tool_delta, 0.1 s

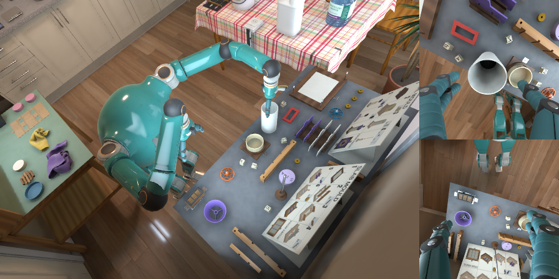R -230 835 485, 0 100 0, 41 0 91, 126, tips 0 -75 146, 12 74 147, -12 74 147. L 116 964 735, 0 100 0, -29 -1 -96, 102, tips 0 60 145, 12 -59 147, -12 -59 147. Base. Camera 1173, -16 85 50, 98 18 0

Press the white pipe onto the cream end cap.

R500500500 L501498525500500500489t500494500i500505500m500504500 B500500500
